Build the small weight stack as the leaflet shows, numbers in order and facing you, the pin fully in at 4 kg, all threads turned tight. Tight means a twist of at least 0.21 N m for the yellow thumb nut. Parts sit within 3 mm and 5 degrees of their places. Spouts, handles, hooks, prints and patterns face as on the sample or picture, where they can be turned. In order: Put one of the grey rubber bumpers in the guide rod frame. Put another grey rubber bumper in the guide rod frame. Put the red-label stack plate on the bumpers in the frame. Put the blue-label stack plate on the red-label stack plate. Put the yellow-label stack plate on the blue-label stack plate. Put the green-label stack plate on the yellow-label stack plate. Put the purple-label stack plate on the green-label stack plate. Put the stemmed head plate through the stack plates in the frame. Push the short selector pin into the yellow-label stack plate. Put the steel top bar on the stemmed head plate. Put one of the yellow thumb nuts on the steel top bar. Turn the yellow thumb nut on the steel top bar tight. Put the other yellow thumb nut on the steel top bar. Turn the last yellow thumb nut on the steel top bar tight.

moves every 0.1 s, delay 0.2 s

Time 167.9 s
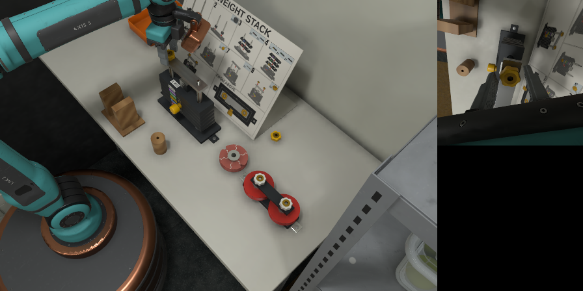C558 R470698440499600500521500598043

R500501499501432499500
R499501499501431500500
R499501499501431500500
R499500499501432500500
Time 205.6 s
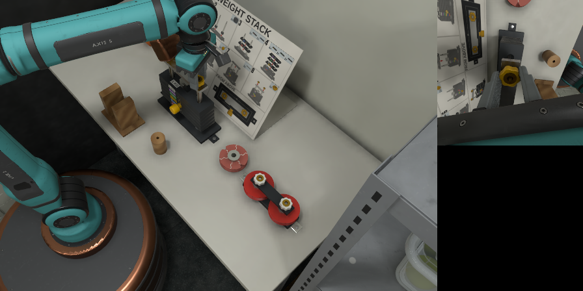C558 R490698418500600500451500413030

R499501499500547500500
R499501499500558500500
R499501499500565500500
R499501499500568500500
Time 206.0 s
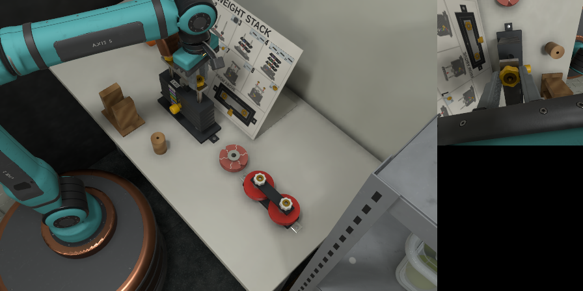C558 R490698418500600500424500435030

R499501499500569500500
R499501499500569500500
R499501499500569500500
R499501499500569500500
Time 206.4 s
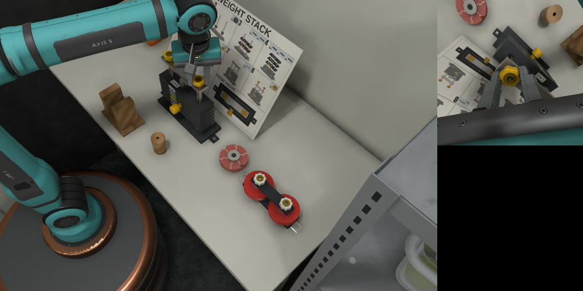C558 R490698418500600500400500508030

R499501499500568501500
R498501499500568501500
R498501499501568500500
R498501499501568500500
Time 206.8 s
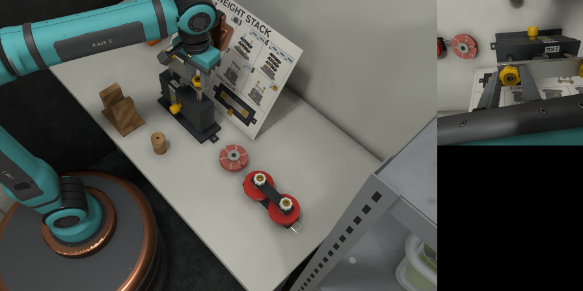C558 R491698418500600500437500577030

R498501499501568500500
R498501499501568501500
R498501499501569501500
R498501499501569501500
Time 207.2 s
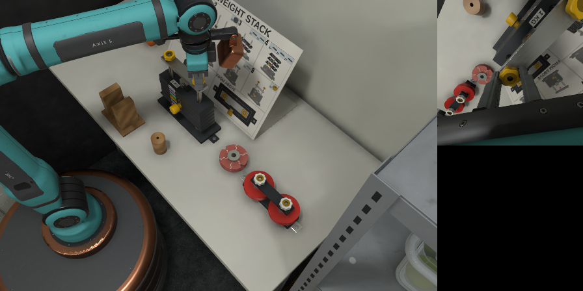C558 R491698418501600500511500599030

R498501499500569500500
R498501500500568500500
R499501500500568500500
R499501500500568500500
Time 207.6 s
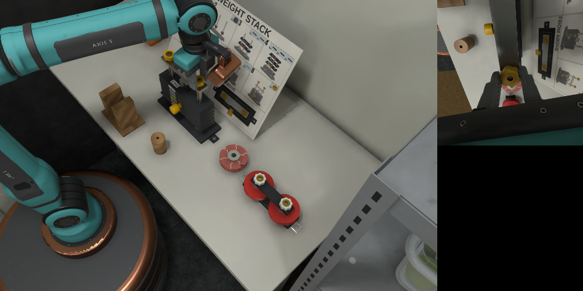C558 R491698418500600500579500561030

R499501500500568500500
R499501500500568500500
R499501500500568500500
R499501500501567500500
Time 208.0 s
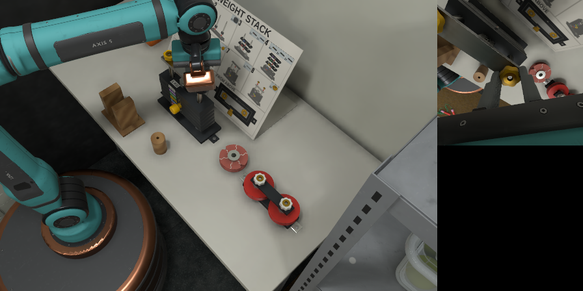C558 R490698418500600500599500486030

R499501500501557500500
R499501500501543500500
R499501500501525500500
hold
